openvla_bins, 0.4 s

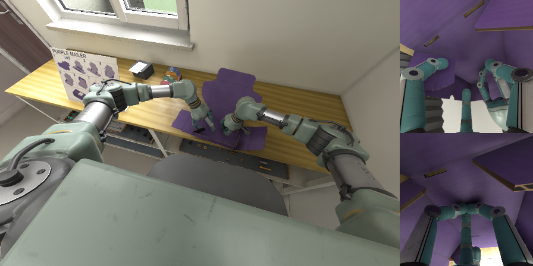R 147 -19 764, -19 35 92, -93 24 -29, 0, tips 0 -6 141, 4 6 142, -8 4 144. L 45 -41 721, 43 60 67, 41 -79 45, 74, tips 0 45 147, 40 -21 147, -39 -22 147. Base. Head 15 59. Camera 659, 0 -51 -86

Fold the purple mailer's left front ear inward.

128 128 128 128 128 128 0 128 128 128 128 128 128 128 128 128 135 151 127 105 125 147 130 128 128 128 127 128 128 128 128 128 128 128 128 128 128
